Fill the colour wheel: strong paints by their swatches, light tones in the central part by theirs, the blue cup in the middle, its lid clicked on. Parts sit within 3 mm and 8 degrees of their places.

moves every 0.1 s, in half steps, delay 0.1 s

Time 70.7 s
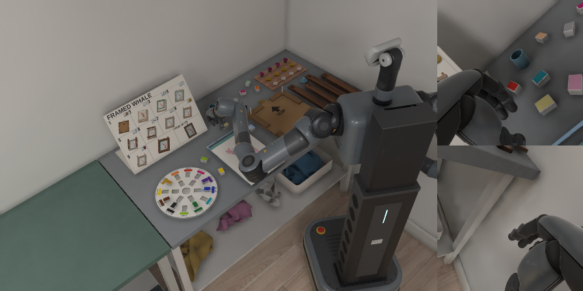C546 R660881609500600500528500596096t517487622i529606623m506607625r482607621e701829510 L469847626499600500555500416031t517477623i526429624m506430625r487460567e506804518

L551502601502514500500
L551500603502514500500
L549502603502516500500
L547502605502516500500
L545504604502514500500
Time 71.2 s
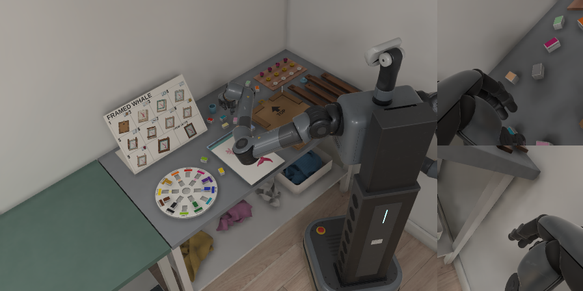C546 R660881609500600500528500596096t517487622i529606623m506607625r482607621e701829510 L482847653500600499543500410031t517477623i526429624m506430625r487460567e501805541

L543504606502514500500
L543506606500512500500
L541506606500512500500
L536508596502512500500
L531510581502508500500
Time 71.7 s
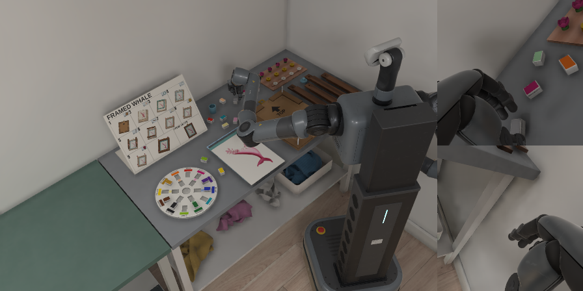C546 R660881609500600500528500596096t517487622i529606623m506607625r482607621e701829510 L493848681500600499532499405031t517477623i526429624m506430625r487460567e507808569

L521512558502504500500
L513510537
L507506517
L504502504
hold
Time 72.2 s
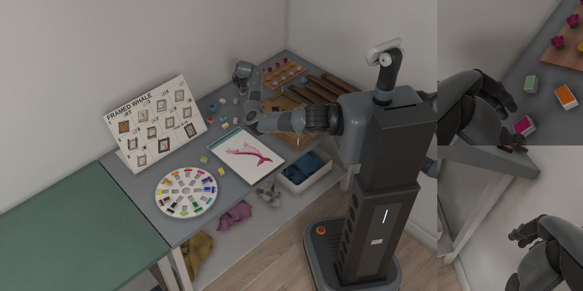C546 R660881609500600500528500596096t517487622i529606623m506607625r482607621e701829510 L498851695499600500529500404031t517477623i526429624m506430625r487460567e514809582

hold
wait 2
L498500500
hold
hold
L500500502
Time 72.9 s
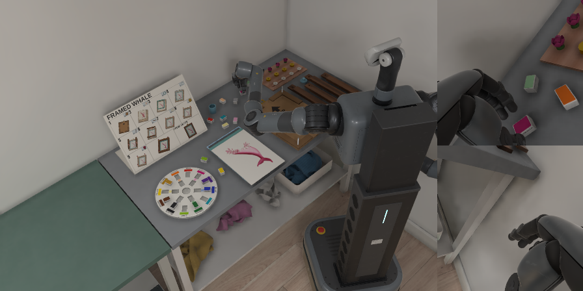C546 R660881609500600500528500596096t517487622i529606623m506607625r482607621e701829510 L498851695500600500529500404031t517477623i526429624m506430625r487460567e514809582

hold
hold
L504508502
L506516505500498498500
L506524505
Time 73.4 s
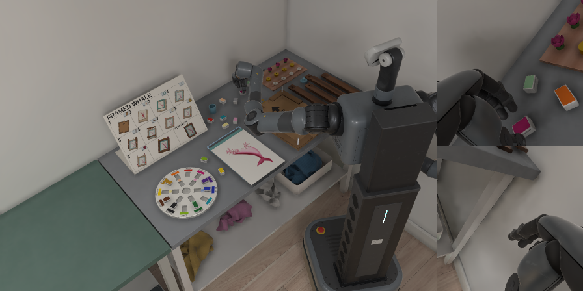C546 R660881609500600500528500596096t517487622i529606623m506607625r482607621e701829510 L498852695500600500529500404031t517477623i526429624m506430625r487460567e514809583

L504524502500498500500t500498501i500501501m500503500
L500520500t500496501i500504501m500505500
L500512500t500495500m500505500
Lt500494500i499507500m500506500
Lt500494500i499507500m500506500
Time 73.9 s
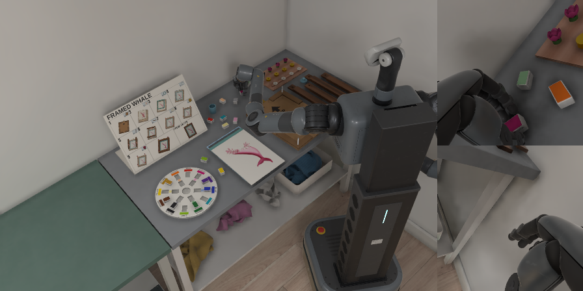C546 R660881609500600500528500596096t517487622i529606623m506607625r482607621e701829510 L499857696500600500530500405022t517473624i525434625m506435625r487460567e516811583

Lt500495500i499507500m500506500
Lt500500499m500501499
Lt500493498i500504498m500503498r500500499
L500498500t501486496i500506497m500505497r500500497
L498488496t502481495i499507497m500507497
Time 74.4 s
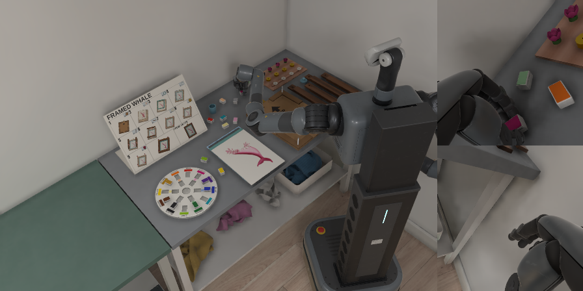C546 R660881609500600500528500596096t517487622i529606623m506607625r482607621e701829510 L499857696500600500530500405017t516472624i525439625m506438624r487460567e516811583

L497478490r500500497
L489474471500496500500r500500497
L479472448500494500500t502484495i499508497r500500497
L469476423500490500500r500500497
L462480406500488500500
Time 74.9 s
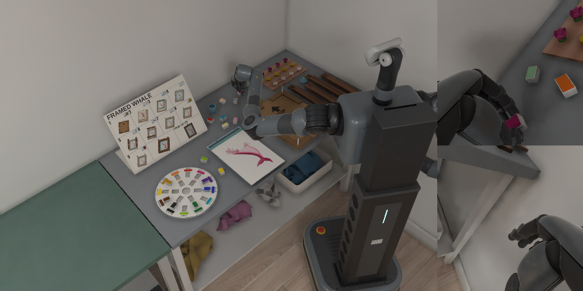C546 R660881609500600500528500596096t517487622i529606623m506607625r482607621e701829510 L495850685500600500534500406015t517470624i525438625m506438624r487460561e510810573

L459484398498486498500r500500497e459484402
L457486396498486498500
L457490396500484500500
L457492394500484500500m500508497r500499498
L457492394498482500500
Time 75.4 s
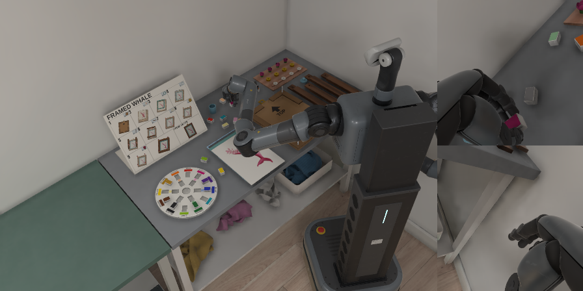C546 R660881609500600500528500596096t517487622i529606623m506607625r482607621e701829510 L485847661500600501545501411015t517469624i525438624m506438624r487460558e502807551

L457494394498482500500
L457496394498482500500r500498499
L457496394498482498500
L457496394498482500500
L457498394500482500500
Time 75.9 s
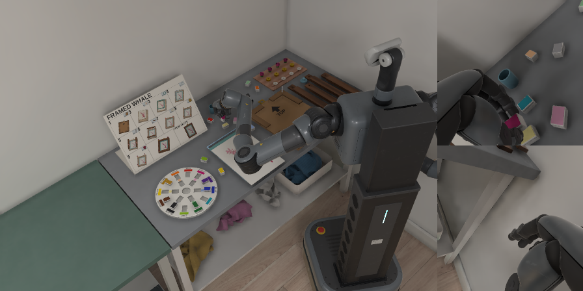C546 R660881609500600500528500596096t517487622i529606623m506607625r482607621e701829510 L474845633500600500558500419015t517469624i525438624m506438624r486457556e503803525

L455500394500482500500
L455500394498482500500
L457500394498482500500
L457502394498482500500
L459502396498482500500e544494438
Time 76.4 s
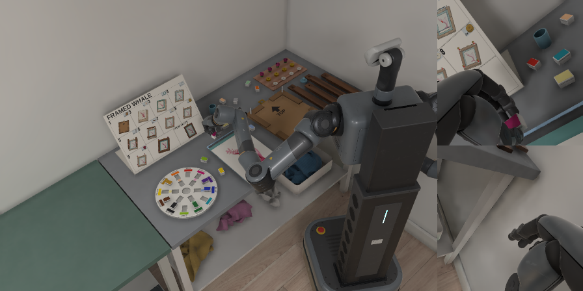C546 R660881609500600500528500596096t517487622i529606623m506607625r482607621e701829510 L463845605500600501571500429015t517469624i525438624m506438624r486457556e513804504

L459504396498484500500
L459504396500484500500
L459506396500484500500e551524464
L459508396498484500500e554544479
L461512400498486500500e549540486
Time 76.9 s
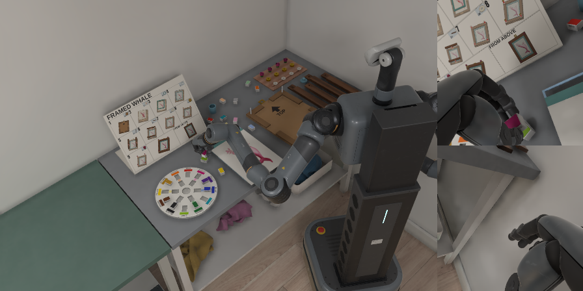C546 R660881609500600500528500596096t517487622i529606623m506607625r482607621e701829510 L451846574500600500581500442015t517469624i525438624m506438624r486457556e528808490

L466514411498488500500e537518485
L471516425498490500500
L479516448
L487514467e512512499
L493510485e510516503
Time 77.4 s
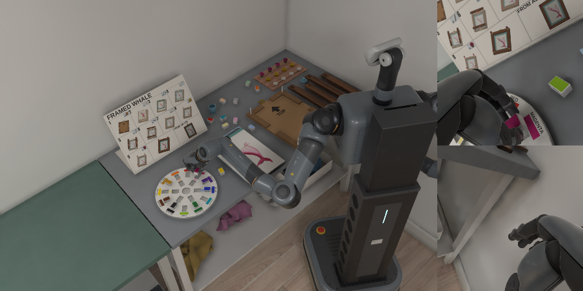C546 R660881609500600500528500596096t517487622i529606623m506607625r482607621e701829510 L444850557501600500585500448015t517469624i525438624m506438624r486457556e534810487

L498504496
hold
hold
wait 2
L504502500
L506504501500502500500
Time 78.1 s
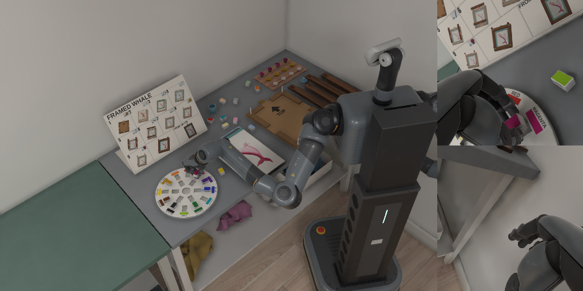C546 R660881609500600500528500596096t517487622i529606623m506607625r482607621e701829510 L444851556500600500585499448015t517469624i525438624m506438624r486457556e535812487

L504506500
L502508500
L500508500
L500508500
L500506500
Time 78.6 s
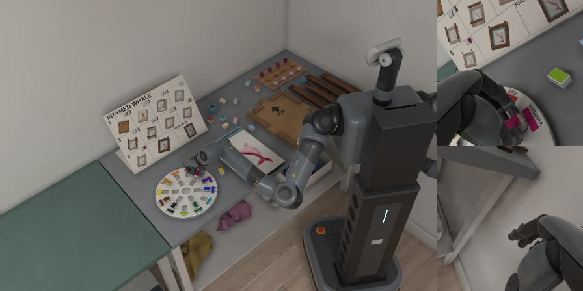C546 R660881609500600500528500596096t517487622i529606623m506607625r482607621e701829510 L444853556500600500585499447015t517469624i525438624m506438624r486457556e536813487

L500506500
hold
hold
hold
Lt501492498i500504499m500504499
L500500500t500499500i500501500m500501500
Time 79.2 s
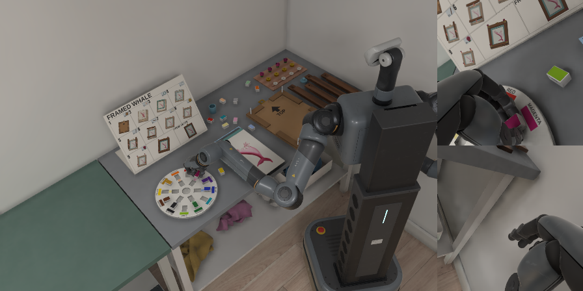C546 R660881609500600500528500596096t517487622i529606623m506607625r482607621e701829510 L444854555500600500585499447015t517469624i525438624m506438624r486457556e536813488

Lt500501500i500499500m500499500
Lt500501500i500498500m500498500
Lt500502500i500497500m500498500
Lt500502500i500497500m500497500
Lt500507500i501492500m500493500r500501504
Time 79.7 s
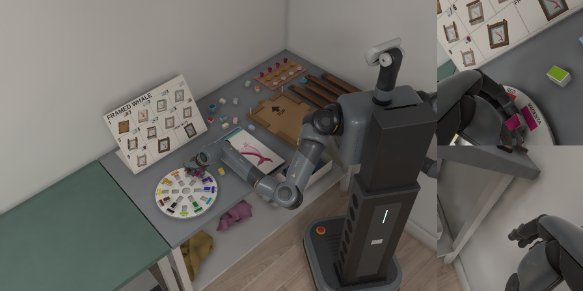C546 R660881609500600500528500596096t517487622i529606623m506607625r482607621e701829510 L444854555500600500585499447020t516472624i525435625m506436625r486457556e536813488

L500500502t500506500r500503506
L500496502i500495500r500502507
L500492500t501500500i500499500m500499500r500501506
L500482500t500504500i500496500m500495500r500500504
L502476502t500504500r500500503
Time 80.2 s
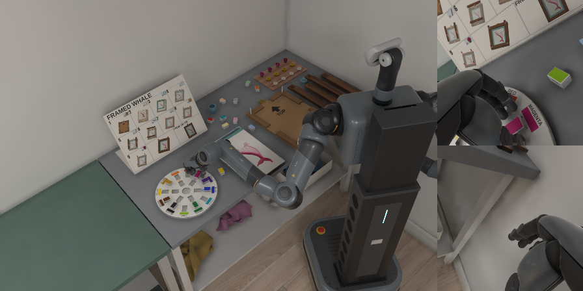C546 R660881609500600500528500596096t517487622i529606623m506607625r482607621e701829510 L444853556500600500585499447033t517478624i526428625m506429625r487460564e536813488

L507476511500502500500
L514482525
L524486548500506500500
L532492567500510500500
L541494584500514500500
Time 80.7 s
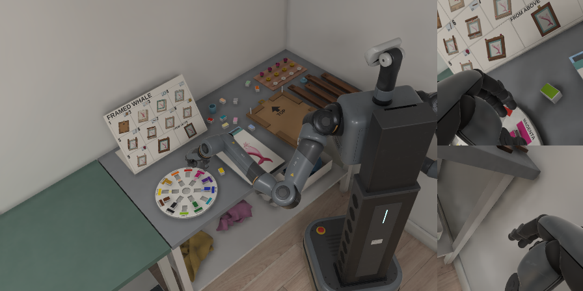C546 R660881609500600500528500596096t517487622i529606623m506607625r482607621e701829510 L448848563500600500583500444041t516482624i526425625m506425625r487460566e534812488

L546494592500514500500
L550496597502516500500
L548498595502518500500
L548498595500518500500
L550496597500518500500e462502541
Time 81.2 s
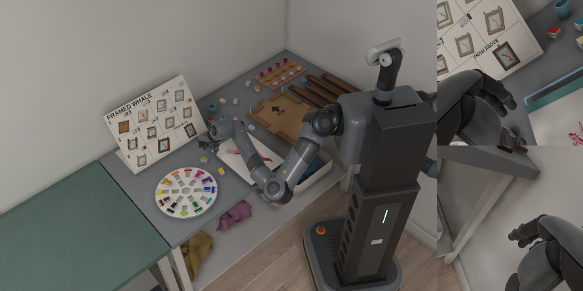C546 R660881609500600500528500596096t517487622i529606623m506607625r482607621e701829510 L461847588500600500574500433041t516482624i526424625m506425625r487460566e528815495

L550496597500520500500e460500545
L548498597502520500500e461502549
L548500595502520500500
L548500595500520500500
L548498597500520500500
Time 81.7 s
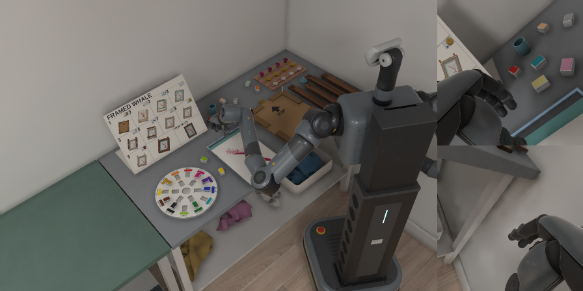C546 R660881609500600500528500596096t517487622i529606623m506607625r482607621e701829510 L474847614500600500561500420041t516482624i526424625m506425625r487460566e517815508

L550498597502520498500
L550500597502520498500
L550500595502520500500
L550500597502520500500
L550500597500520500500
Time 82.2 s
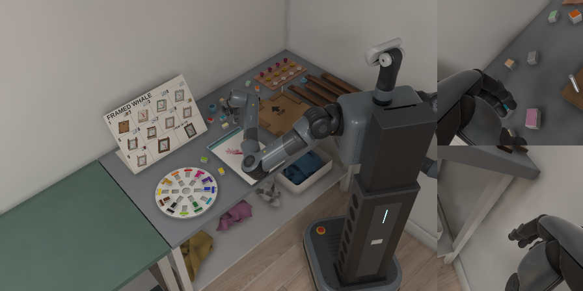C546 R660881609500600500528500596096t517487622i529606623m506607625r482607621e701829510 L487847640500600500545500411041t516482624i526424625m506425625r487460566e509816528

L550502597500520500500
L550502597502520500500
L550502595502518498500
L550502595502518500500
L552502597502518500500
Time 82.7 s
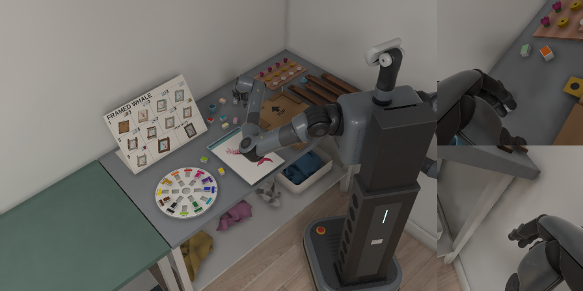C546 R660881609500600500528500596096t517487622i529606623m506607625r482607621e701829510 L500847666500600499529499404041t516482624i526424625m506425625r487460566e507816551

L552504597502518500500
L552506597502516500500
L550508595502516500500
L545508584502514500500
L538508570500510498500
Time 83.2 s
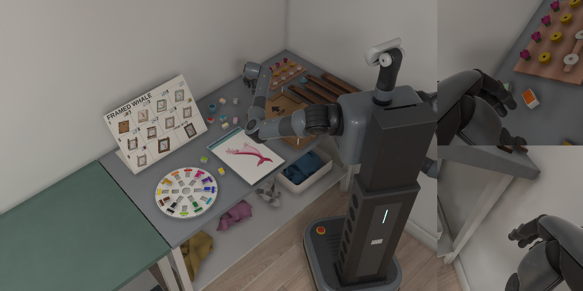C546 R660881609500600500528500596096t517487622i529606623m506607625r482607621e701829510 L512848691500600500514500401041t516482624i526424625m506425625r487460566e515815576

L526510548500506498500
L517510532502502500500
hold
L502502504
L500500500
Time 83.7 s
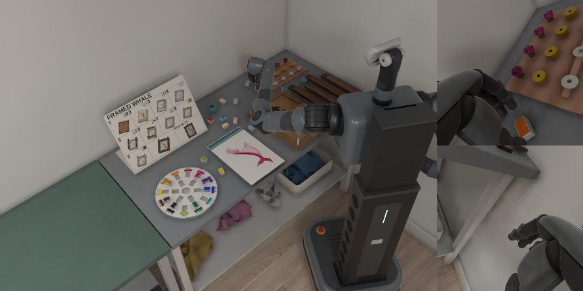C546 R660881609500600500528500596096t517487622i529606623m506607625r482607621e701829510 L517850701500600500510500401041t516482624i526424625m506425625r487460566e521813588

hold
L502502500
L502508502500498500500
L504518502
L504524502500498500500
L502526502t500495500i500503500m500504500
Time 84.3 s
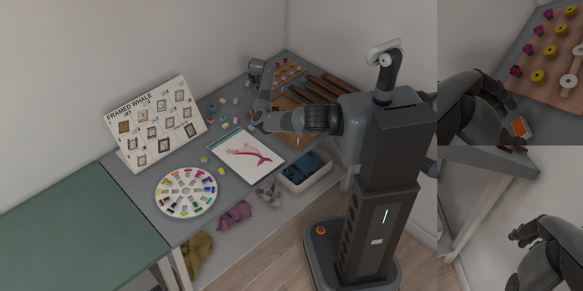C546 R660881609500600500528500596096t517487622i529606623m506607625r482607621e701829510 L518854701500600500512500401041t516482624i526424625m506425625r487460566e522814588

L500520502t500493500i500505500m500506500
L500512500i500505500
L500506500t500495500i500505500m500506500
Lt500495500i500505500m500506500
Lt501500500i500505500m500501500
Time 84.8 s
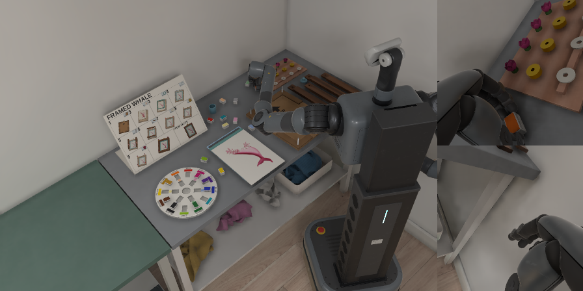C546 R660881609500600500528500596096t517487622i529606623m506607625r482607621e701829510 L518857702500600500512500401028t516475624i526430625m506431625r487460566e523815588

Lt501497499i500501500m500502499
Lt501490498i500503499m500505498r500500498
L500498498t501484496i500505498m500507497r500500497
L498490496t501483495i499507498m500508497
L495482491t501483495i499508498m500509497r500500497
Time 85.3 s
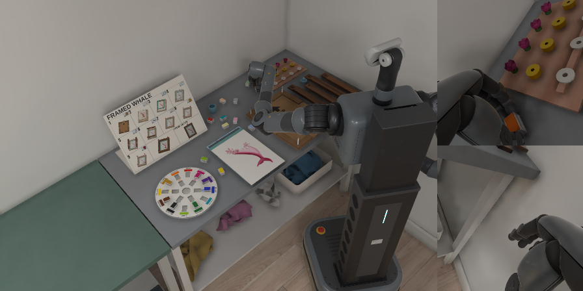C546 R660881609500600500528500596096t517487622i529606623m506607625r482607621e701829510 L518856701500600500512500401025t517474624i525432625m506432625r487460564e523815588

L484482476500498500500t501484496r500500497
L472486457
L456490436500496500500r500500497
L445492421500494498500
L438492410500494498500
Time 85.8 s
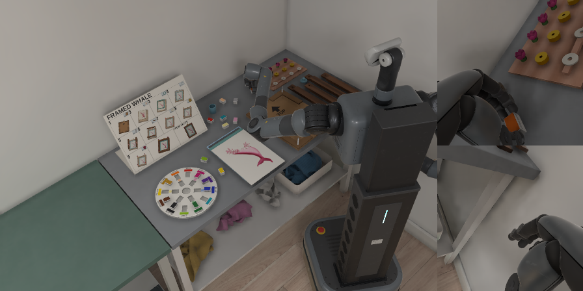C546 R660881609500600500528500596096t517487622i529606623m506607625r482607621e701829510 L511853691500600500514500401025t516474623i525432624m506433625r487460560e517816579

L438492406498494500500r500499498
L438492406498494500500e462486408
L438494406498492500500
L436494406500492500500r500499499
L436496406500492500500
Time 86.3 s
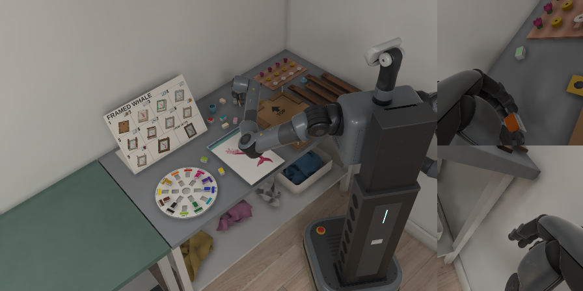C546 R660881609500600500528500596096t517487622i529606623m506607625r482607621e701829510 L494851666500600500520500402025t516474623i525432624m506433625r487459558e507814555

L438496408498492500500
L438496408498492500500
L436496406498492500500
L436498406498492500500
L438496406498492500500
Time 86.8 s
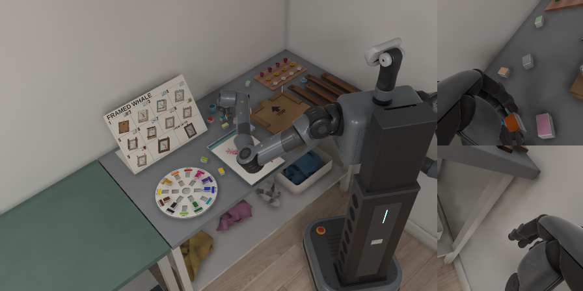C546 R660881609500600500528500596096t517487622i529606623m506607625r482607621e701829510 L478849641500600500527500404025t516474623i525432624m506433625r487458557e505810532

L438498406500492500500
L438498406500492500500
L438498408498492500500
L436498406498492500500
L436498406498492500500
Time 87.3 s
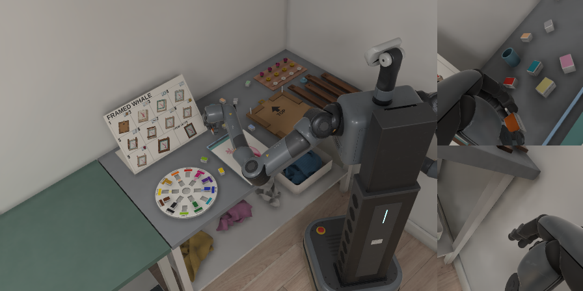C546 R660881609500600500528500596096t517487622i529606623m506607625r482607621e701829510 L459848613500600500535500406025t516474623i525432624m506433625r487458557e510807512

L438500406498492500500
L438500408500492500500
L438500408500492500500
L438500406498492500500
L438500406498494500500
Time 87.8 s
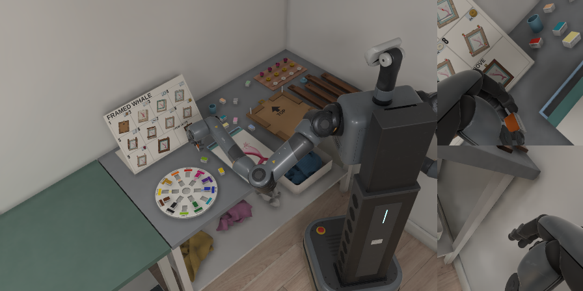C546 R660881609500600500528500596096t517487622i529606623m506607625r482607621e701829510 L444848590500600501541500409025t516474623i525432624m506433625r487458557e514807504

L438500408500494500500
L438504408500492500500
L440506408
L447506419498496500500
L454506432498496502500
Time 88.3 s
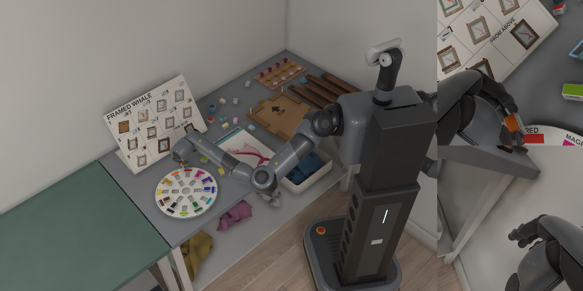C546 R660881609500600500528500596096t517487622i529606623m506607625r482607621e701829510 L428849566500600501546500411025t516474623i525432624m506433625r487458557e515805501

L466506451
L479506470500498500500
L489504485
hold
hold
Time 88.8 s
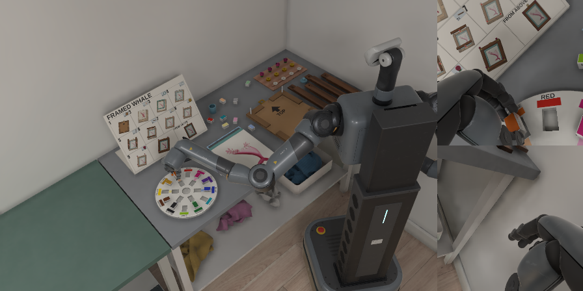C546 R660881609500600500528500596096t517487622i529606623m506607625r482607621e701829510 L421850556500600500548500412025t516474623i525432624m506433625r487458557e514804503

hold
L502502500500502500500
L504504500500504500500
L502506500
L502506500
L500508500
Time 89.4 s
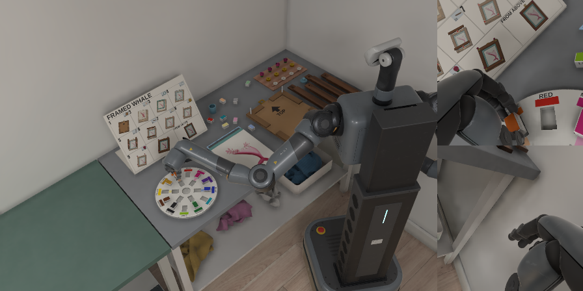C546 R660881609500600500528500596096t517487622i529606623m506607625r482607621e701829510 L422851556500600500546500411025t516474623i525432624m506433625r487458557e514804503

L500508500
L500506500
L500506500
hold
hold
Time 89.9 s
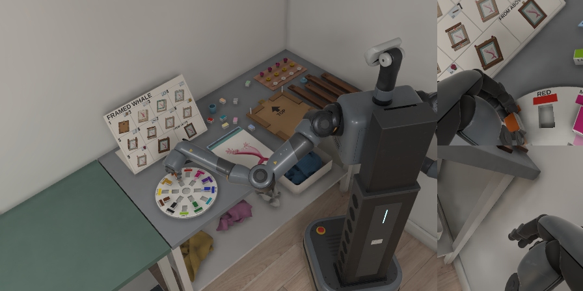C546 R660881609500600500528500596096t517487622i529606623m506607625r482607621e701829510 L421853556500600500546500411025t516474623i525432624m506433625r487458557e514805503

hold
L502500500t501492498i500504499m500504499
L502502500t499500500i500501500m500501500
Lt500501500i500499500m500499500
Lt500501500i500498500m500498500
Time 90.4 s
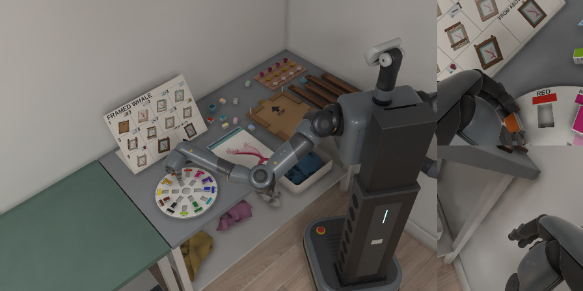C546 R660881609500600500528500596096t517487622i529606623m506607625r482607621e701829510 L422853556500600500546500411027t516475624i525432625m506432625r487458557e514805503

Lt500501500i500497500m500497500
Lt500502500i500497500m500497500
Lt501507500i501494500m500492500r500501503
Lt501508500i501494500m500492500r500502506
L500496500i501494500m500492500r500502507
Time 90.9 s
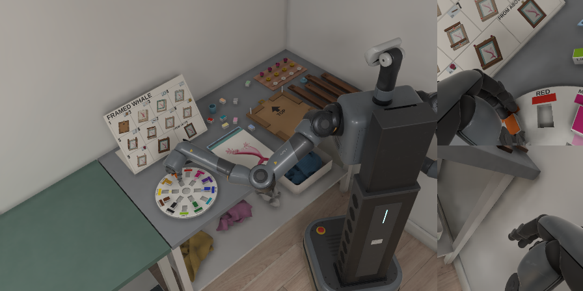C546 R660881609500600500528500596096t517487622i529606623m506607625r482607621e701829510 L422853556500600500546500411039t517481624i526425625m506425625r487459560e514805503

L500492500t500498500i500499500m500498500r500501505
L500482500i500503500m500503500r500500503
L502474500i500505500m500505500r500500502e499484490
L516474499t500498500m500504500r500500502
L534480501500502500500
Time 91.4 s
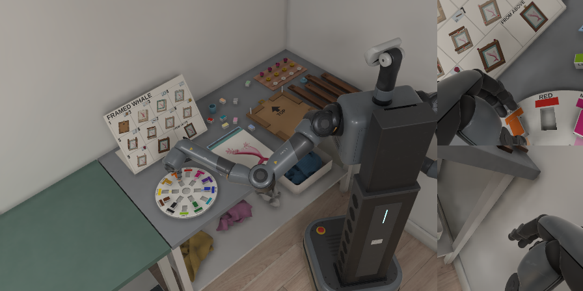C546 R660881609500600500528500596096t517487622i529606623m506607625r482607621e701829510 L422849556500600500546500411037t517480624i526427625m506426625r487460566e514804502

L558488501500506500500m500501500
L578492505500508500500
L596494509500510500500
L605496511500512500500e564524460
L609496516500514500500e565534470
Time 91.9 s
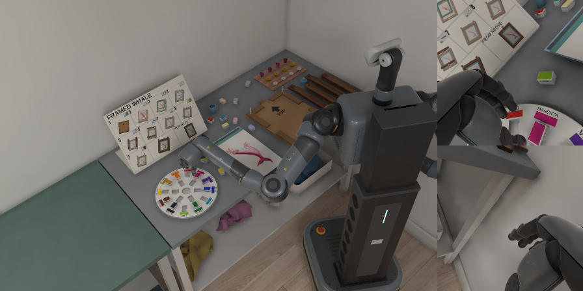C546 R660881609500600500528500596096t517487622i529606623m506607625r482607621e701829510 L441847557499600500540500408035t517479624i526428625m506427625r487460567e524805491

L607496520500516498500e564544484
L606496526500516498500e561546491
L604496531500516498500e555530491
L603498539500516498500e545518490
L598498547500516498500e540532506
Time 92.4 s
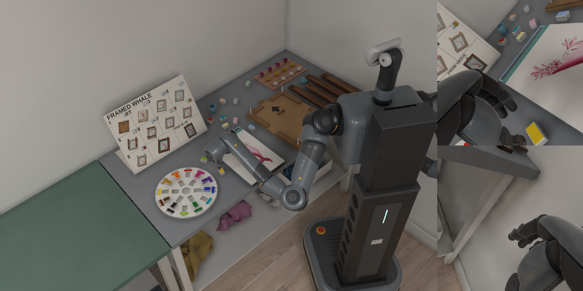C546 R660881609500600500528500596096t517487622i529606623m506607625r482607621e701829510 L472846565499600500526500403035t517479624i526428625m506427625r487460567e544815485

L589498558500516498500e524536518
L576498571500516498500
L559500586500516498500
L539500598500516500500
L513500604500516500500
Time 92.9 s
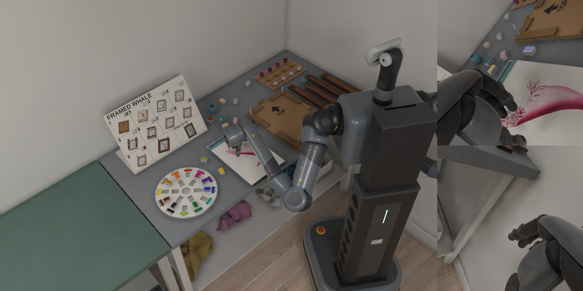C546 R660881609500600500528500596096t517487622i529606623m506607625r482607621e701829510 L490846582500600500513500401035t517479624i526428625m506427625r487460567e545821489

L491502606502516500500
L472502606502516500500
L461504599500516500500
L449504596500516500500
L443504593502516500500
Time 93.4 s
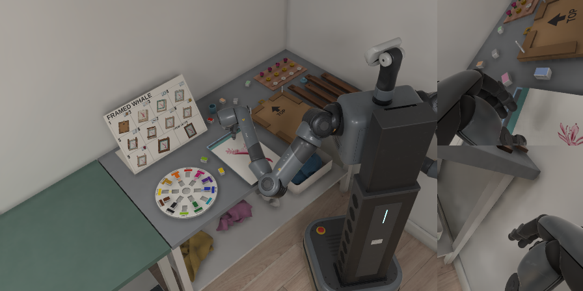C546 R660881609500600500528500596096t517487622i529606623m506607625r482607621e701829510 L485847610500600499498499400035t517479624i526428625m506427625r487460567e524822508

L438504589502516500500
L434506586502514500500
L430506584502512500500
L430508582502512500500
L435508571502512502500
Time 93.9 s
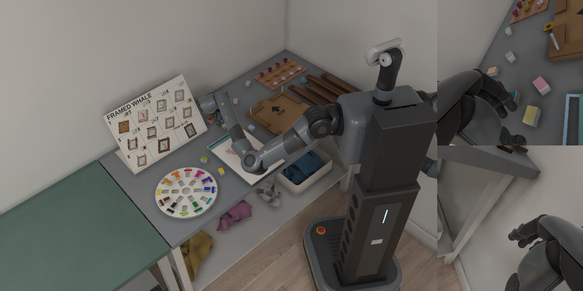C546 R660881609500600500528500596096t517487622i529606623m506607625r482607621e701829510 L468848633501600499485499401035t517479624i526428625m506427625r487460567e509817534

L444508559502510502500
L460508541
L476508526
L489506511
L496502504
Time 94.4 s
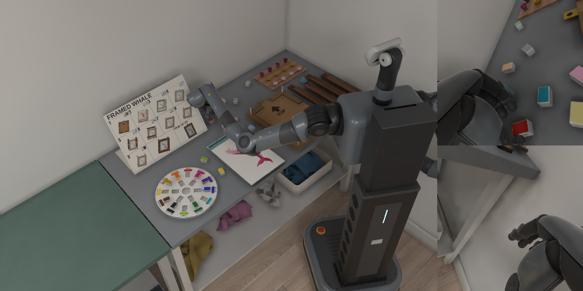C546 R660881609500600500528500596096t517487622i529606623m506607625r482607621e701829510 L456850645500600500480500402035t517479624i526428625m506427625r487460567e505811554

hold
hold
L504508500
L506518501
L506526501500498500500
L504526502t500497500i500502500m500503500
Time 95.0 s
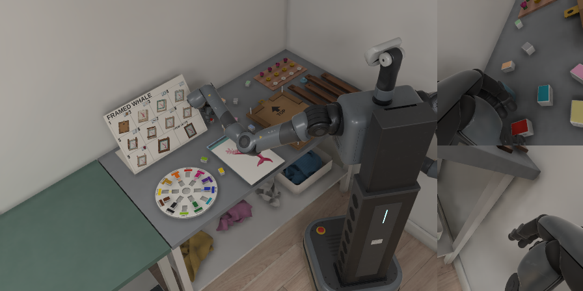C546 R660881609500600500528500596096t517487622i529606623m506607625r482607621e701829510 L457852645500600500480500402035t517479624i526428625m506427625r487460567e505811554

L502520500t500495500i500504500m500505500
L500512500t500495500i500504500m500505500
L500506500t500495500i500504500m500505500
Lt500496500i500504500m500505500
L500500500t500496500i500504500m500505500
